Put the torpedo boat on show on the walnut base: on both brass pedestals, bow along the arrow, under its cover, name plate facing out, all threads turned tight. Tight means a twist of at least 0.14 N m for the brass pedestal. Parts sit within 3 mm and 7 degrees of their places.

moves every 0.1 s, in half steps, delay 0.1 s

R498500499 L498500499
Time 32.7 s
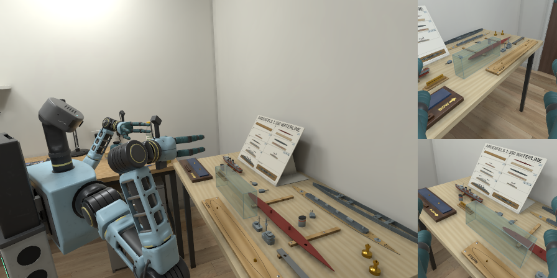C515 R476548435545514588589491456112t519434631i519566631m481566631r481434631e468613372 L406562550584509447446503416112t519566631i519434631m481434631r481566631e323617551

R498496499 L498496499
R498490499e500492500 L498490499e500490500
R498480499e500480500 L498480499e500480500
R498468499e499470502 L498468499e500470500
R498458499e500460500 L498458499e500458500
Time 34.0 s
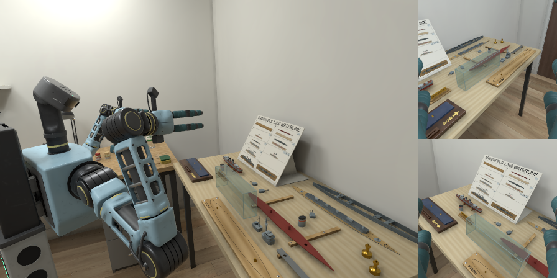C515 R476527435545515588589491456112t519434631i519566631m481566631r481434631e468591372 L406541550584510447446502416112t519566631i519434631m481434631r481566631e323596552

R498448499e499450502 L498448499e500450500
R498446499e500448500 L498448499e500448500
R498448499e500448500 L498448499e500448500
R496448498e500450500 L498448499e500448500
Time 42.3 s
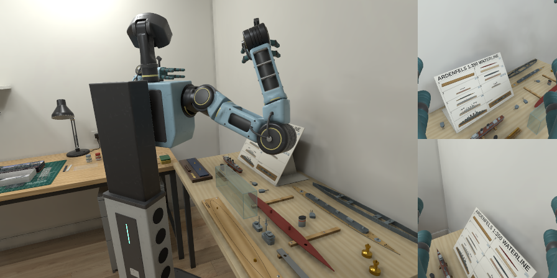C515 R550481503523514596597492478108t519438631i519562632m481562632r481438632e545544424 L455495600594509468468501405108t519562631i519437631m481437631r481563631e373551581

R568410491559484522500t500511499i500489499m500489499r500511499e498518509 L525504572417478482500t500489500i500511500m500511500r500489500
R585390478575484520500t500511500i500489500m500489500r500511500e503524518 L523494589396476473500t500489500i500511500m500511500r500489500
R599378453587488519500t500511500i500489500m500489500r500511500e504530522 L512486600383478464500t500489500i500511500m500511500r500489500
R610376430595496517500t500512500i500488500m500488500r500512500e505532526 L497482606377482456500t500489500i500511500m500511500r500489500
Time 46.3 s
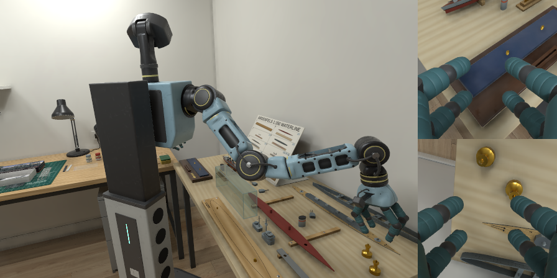C515 R606607401513599499445508583041t519471631i519529631m481529631r481471631e530567429 L448599606577557472465500406030t519523631i519477631m481477631r481523631e358563563

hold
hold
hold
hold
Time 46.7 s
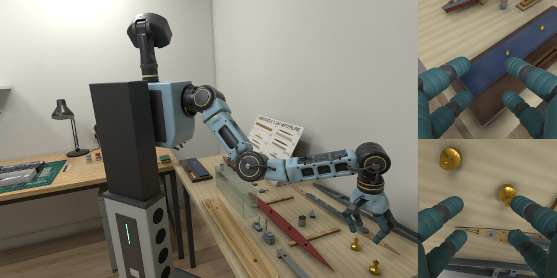C515 R605608403510599507443500582041t519471631i519529631m481529631r481471631e530567429 L448599607577558472465500406030t519523631i519477631m481477631r481523631e358563563

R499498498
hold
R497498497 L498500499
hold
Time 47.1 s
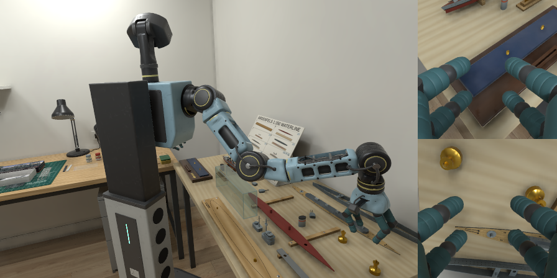C515 R605608403510599507443500582041t519471631i519529631m481529631r481471631e530567429 L448599607577558472465500406030t519523631i519477631m481477631r481523631e358563563

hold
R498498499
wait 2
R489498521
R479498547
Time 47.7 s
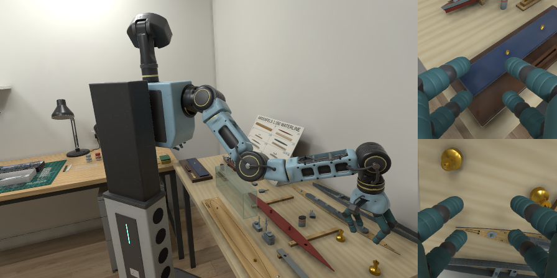C515 R604608403510599507443500582041t519471631i519529631m481529631r481471631e530567429 L448600606577558472465500406030t519523631i519477631m481477631r481523631e358563563

R470498574e467544533
R465498588e465546540
R465498581
R472498567
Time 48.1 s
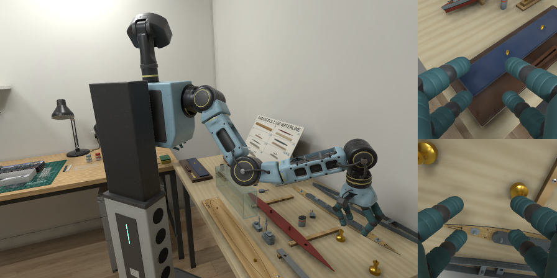C515 R600608414511599506443501582041t519471631i519529631m481529631r481471631e524575435 L448600606577558472465500406030t519523631i519477631m481477631r481523631e357563563

R481500540
R490500519
R495500505
hold
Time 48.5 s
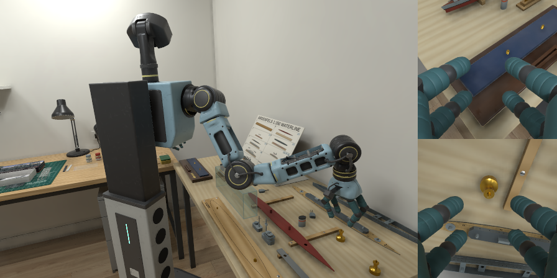C515 R597608421511599507443501582041t519471631i519529631m481529631r481471631e522577437 L448600607577558472465500406030t519523631i519477631m481477631r481523631e358563563

hold
hold
R507520504t500503499i500496499m500496499r500504499 L500524500t500495500i500505500m500505500r500495500
R515542509501500502500t500507498i500489497m500489497r500511497 L502550501
R518560512t500503499i500495499m500495499r500505499 L505574503t500495500i500505500m500505500r500495500
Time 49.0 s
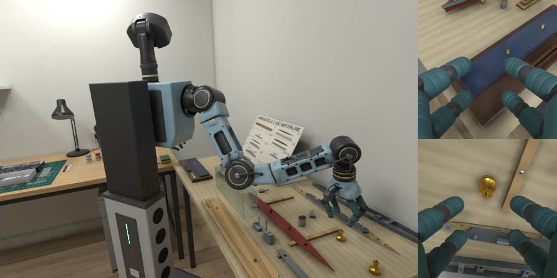C515 R598610422510599507443500582035t519474630i519525630m481525630r481475630e522577438 L448603607577557472465500406023t519520631i519480631m481480631r481520631e359564563

R515566511t500499501i500502501m500502501r500498501 L505582503t500495500i500505500m500505500r500495500
R510562508 L502572501500498500500t500495499i500508498m500508498r500492498
R503556503i500504501m500504501r500496501 L500556500t500498500i500503500m500503500r500497500
R500546500 L499542498t500493498i500510497m500510497r500490497
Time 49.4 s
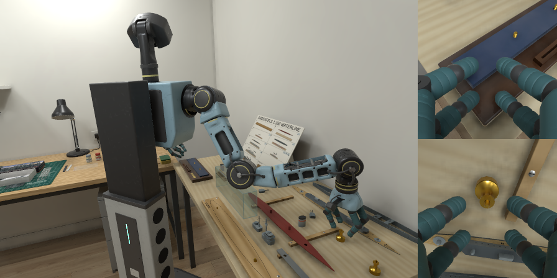C515 R601621423509599507443499582037t519473631i519526631m481526631r481474631e522577439 L449615607577557472466500406012t519515631i519486630m481486630r481514630e363568562

R498536499 L498534499t500500501i500499501m500499501r500501501
R498522499 L498522499
Lt500503501
Ri500502501 Lm500495501r500504501
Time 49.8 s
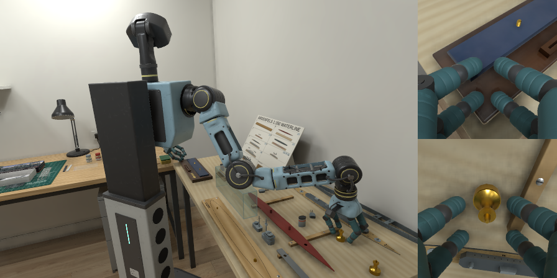C515 R600624423510599508443499582036t519473631i519525631m481526630r481473631e522578439 L449618607578557472466500406011t519514631i519487631m481489630r481511630e365569562

Ri500503501m500501501 Lr500505501
Ri500504501 Li500499500m500494502r500506502
Lm500493502
R498498501i500505501m500501502 Lr500507502
R498472501e501502502 Lm500492503r500508503
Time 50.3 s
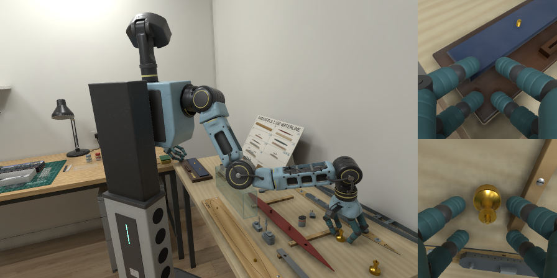C515 R600624423510599508443499582036t519473631i519525631m481527630r481473631e522578439 L449618607577557472466500406013t519515631i519485631m481489630r481511630e365569562

R498450499496512501500e503502503 Lm500491503r500509503
R499432496498532499500i500504500e506502509 Lm500490503
R496440493498560501500i500500499m500499500e509504518 Lm500490503r500510503
R495458489500592500500i500498499m500499499e511508532 Lm500489503r500511503
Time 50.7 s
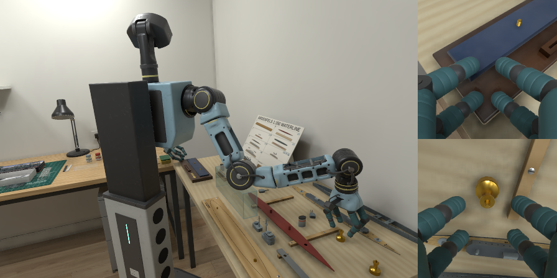C515 R600616423511599506456500590040t519473631i519529631m481528632r481473631e523578441 L449618607577557472466500406013t519515631i519485631m481488630r481512630e365569562

R494478485500614500500i500498500e512512545 Lm500489503
R496490485500628500500e516512552 Lm500489503r500511503
R496496485498632501500e520510555 Lm500489503r500511503
R496500485499632502500e526504553 Lr500511503
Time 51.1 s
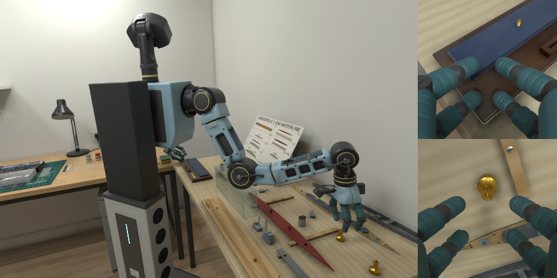C515 R600613420512599499513499599038t519473631i519528631m481527631r481473631e524580446 L449618607577557472466500406013t519515631i519485631m481486630r481514630e365569562

R494510485498628501500e528500551 Lm500489503r500511503
R496524485500622500500e527498547 Lr500511503
R495540489500596500500e518498539 Lr500511503
R496552493500560500500
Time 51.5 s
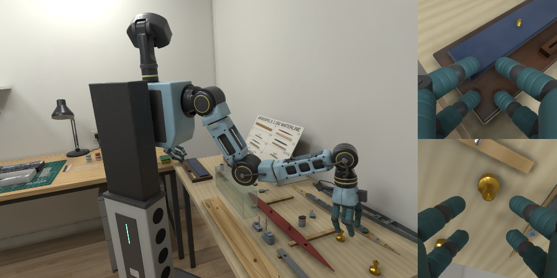C515 R599617417507599491580500560038t519473631i519527631m481527631r481473631e529580456 L449618607577557472466500406013t519515631i519485631m481485631r481515631e365569562

R498554499498526501500 Lm500489503
R498548501 Lr500511503
R498534501
R498518501
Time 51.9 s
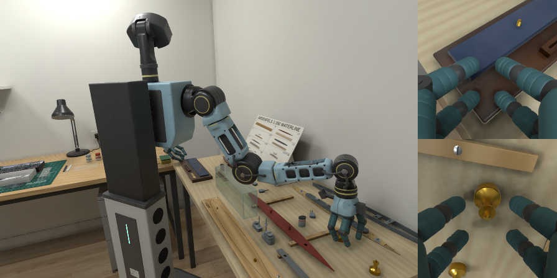C515 R599625417505599490586500550038t519473631i519527631m481527631r481473631e529580458 L449618607577557472466500406013t519515631i519485631m481485631r481515631e365569562

hold
hold
Rt500506500i500494500m500494500r500506500
Rt500512500i500488500m500488500r500512500
Rt500513500i500488500m500488500r500512500
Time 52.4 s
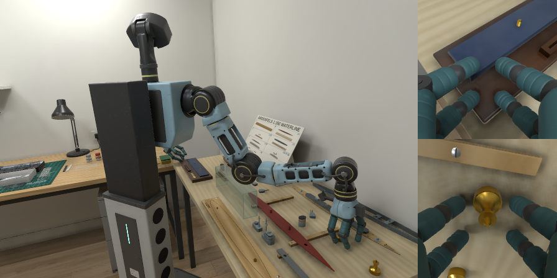C515 R599625417506599490586500550034t519475631i519526631m481524631r481476631e529580458 L449618607577557472466500406013t519515631i519485631m481485631r481515631e365569562

Rt500512500i500487500m500488500r500512500
Rt500500499i500499500m500495500r500505500
Rt500502499i500496499 Lm500490502
Rt500510496i500486495m500491496r500509496
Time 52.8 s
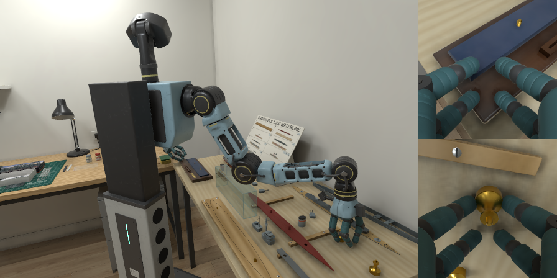C515 R599625417506599490586500550022t519482632i519520632m481513631r481487631e529580458 L449618607577557472466500406013t519515631i519485631m481485631r481515631e365569562

Rt500518493i500476490m500481490r500519490 Lm500491502
Rt500522490i500468484m500475485r500525485
Rm500481488r500519488e483502467
Rt500519491m500482489r500518489e468500434
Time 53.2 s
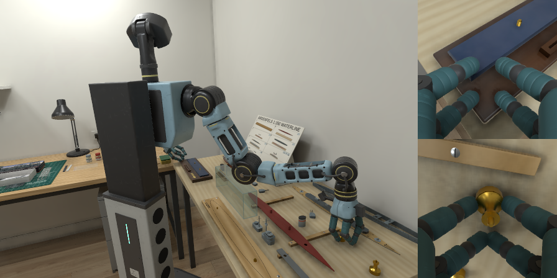C515 R599625417506599490586500550018t519485631i519520632m481505627r481495628e528580457 L449618607577557472466500406013t519515631i519485631m481484631r481515631e365569562

Re459494405
R498502499e460484395
Re466472393 Lm500492502
Re472460394
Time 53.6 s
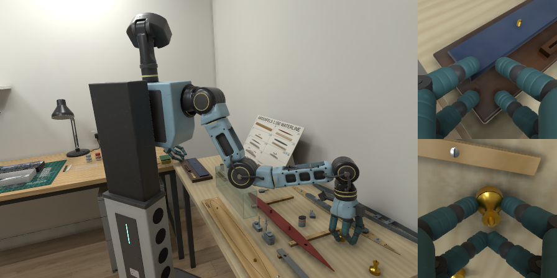C515 R599625417506599489586500550018t519485631i519519631m481505627r481495628e522579441 L449618607577557472466500406013t519515631i519485631m481484631r481515631e365569562

Re479448396
R498498501e485440403
R499474504502494499500e493446425 Lm500493502r500510502
R501444512502484499500
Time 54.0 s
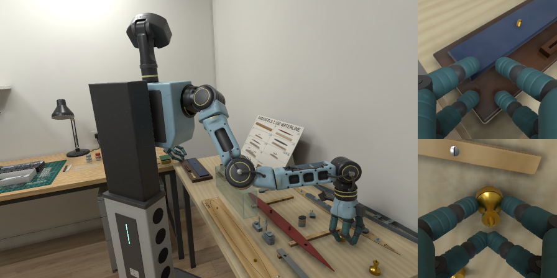C515 R599625416506599489586500550018t519485631i519519631m481505627r481495628e520572429 L449618607577557472466500406013t519515631i519485631m481484631r481515631e365569562

R508406531502460499500
R512382553500434500500
R510382584501410502500
R501394614499398502500 Lr500509503
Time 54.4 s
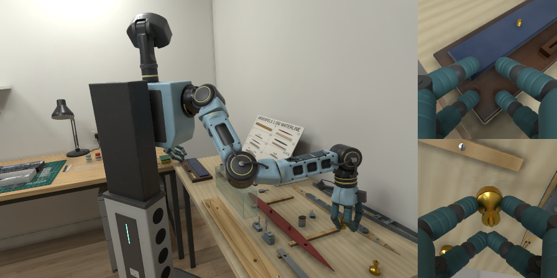C515 R600613420508599491576500565018t519485631i519519631m481505627r481495628e520566421 L449618607577557472466500406013t519515631i519485631m481484631r481516631e365569562

R490418637501394502500 Lm500494502
R482438652500396500500 Lr500508503
R473456660501398502500 Lr500508502
R466464662501398502500
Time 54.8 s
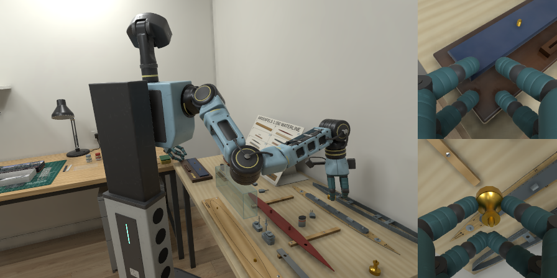C515 R600598440512599496529501596018t519485631i519519631m481505627r481495628e523561419 L449618607577557472466500406013t519515631i519485631m481484631r481516631e365569562

R455472661501398502500
R442478658502396501500 Lm500495502
R425484650502396501500
R409490644502396501500 Lm500495501r500507502
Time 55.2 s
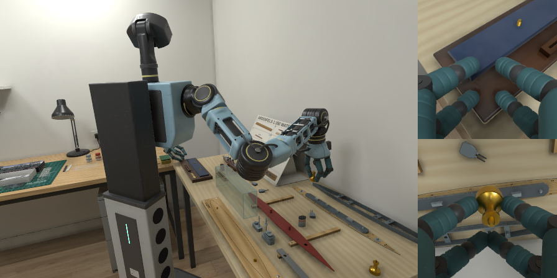C515 R594593467512599502472501596018t519485631i519519631m481505627r481495628e529559420 L449618607577557472466500406013t519515631i519485631m481484632r481516631e365569562

R397496634502398501500
R387500629502400501500
R384502625502400501500
R384504627502400501500e569458534 Lm500496501r500506502
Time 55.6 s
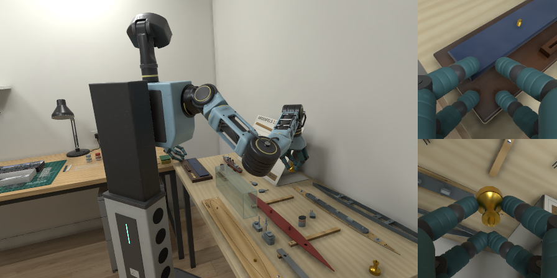C515 R579592490509599508424501565018t519485631i519519631m481505627r481495628e535556422 L449618607577557472466500406013t519515631i519485631m481484631r481516631e365569562

R387504631502400501500e588444552
R393506629501402502500e598438574
R405506618501410502500e595432587
R421506601501422502500e578442591
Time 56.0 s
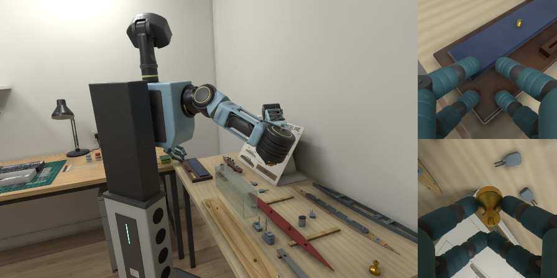C515 R560593511503599512401501515018t519485631i519519631m481505627r481495628e548548430 L449618607577557472466500406013t519515631i519485631m481484631r481516631e365569562

R434506589501430502500e546496589
R425506594503426503500e513562606 Lm500497501r500505501
R406508607503414503500
R382508609502402501500
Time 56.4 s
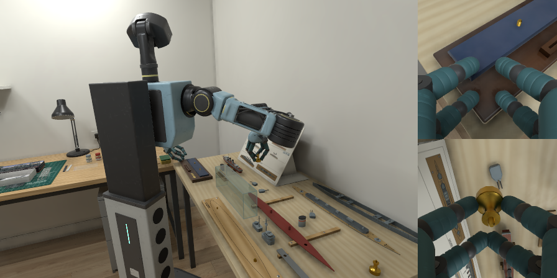C515 R546595529496599511406500467018t519485631i519519631m481505627r481495628e557551451 L449618607577557472466500406013t519515631i519485631m481484631r481516631e365569562

R366508603502396499500
R353508586502396499500 Lm500497501
R346508569502400499500 Lr500504502
R341512558502402499500e461520622 Lr500503502
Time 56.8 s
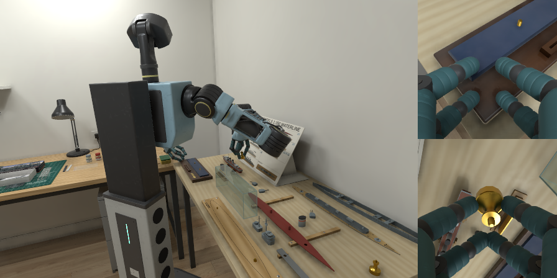C515 R524597546490599507440500420018t519485631i519519631m481505627r481495628e552562474 L449618607577557472466500406013t519515631i519485631m481485631r481517631e364569562

R339516550502402499500e455512621 Lm500497501
R341522548501402502500e455498621
R342532545501402502500t500518493i500468484e444494618 Lm500498501r500503501
R351544541501406502500
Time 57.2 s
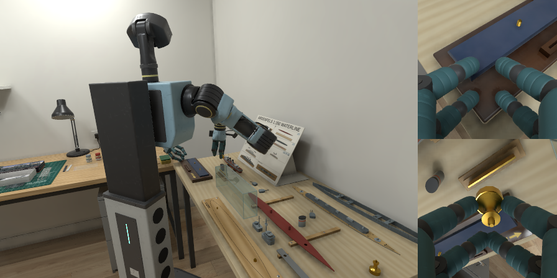C515 R498600554488599501492500400018t519485631i519519631m481505627r481495628e544563495 L449618607577557472466500406013t519515631i519485631m481484631r481516631e364569562

R362552534501412502500
R391556524501430502500
R424554516502450501500 Lr500502501
R459540509502472501500 Lm500498501
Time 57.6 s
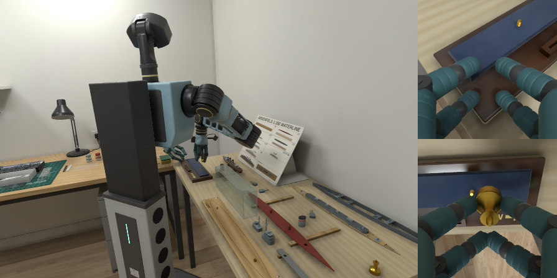C515 R476608560489599495539499408018t519485631i519519631m481505627r481495628e533563508 L449618607577557472466500406013t519515631i519485631m481484631r481516631e365569562

hold
hold
hold
Lm500499500r500501500
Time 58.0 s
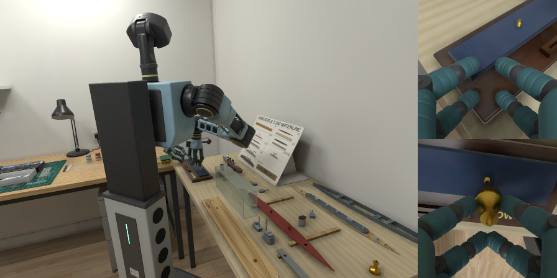C515 R473612561490599494547500412018t519485631i519519631m481505627r481495628e531563509 L449618607577557472466500406013t519515631i519485631m481484631r481516632e365569562

R500500500
R502506501t500526486i501460474m500474481r500527481
R507520504t500530483i501456469m500470476r500531476
R510528506i501455468m500469476r500531475
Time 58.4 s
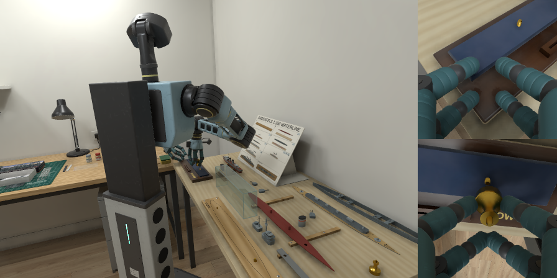C515 R473613561489599495547500411017t519485631i519519631m481505627r481495627e531564509 L449618607577557472466500406013t519515631i519485631m481484631r481516631e365569561

R508528506 Lr500500501
R505524503
R502520501i501455468
R501516502500522500500 Lm500500501
